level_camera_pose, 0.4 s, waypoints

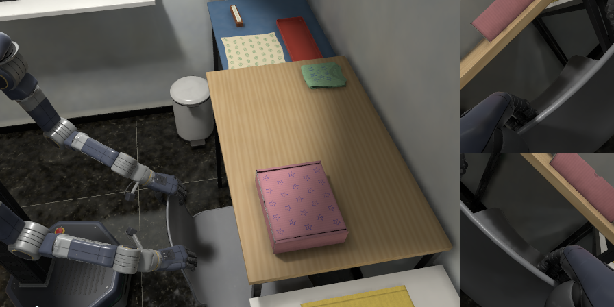R -180 1241 549, 12 99 5, 91 -13 40, 43, tips 15 18 124, 21 76 125, 4 76 125, -12 77 122, -27 79 109. L -225 1242 786, 12 99 -1, -99 12 5, 43, tips 15 -18 125, 21 -76 125, 4 -76 125, -13 -77 121, -27 -79 109. Base. Camera 1996, -1 78 63, 100 1 0
R455810387512599505591487540043t500500500i500500500m500500500r500500500l500500500 L444811447512599499401512505043t500500500i500500500m500500500r500500500l500500500 B500500500

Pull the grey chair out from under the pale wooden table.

R455810387512599505591487540030t500507500i500493500m500491500r500490500l500491500 L444811447512599499401512505029t500493500i500509500m500509500r500508500l500509500
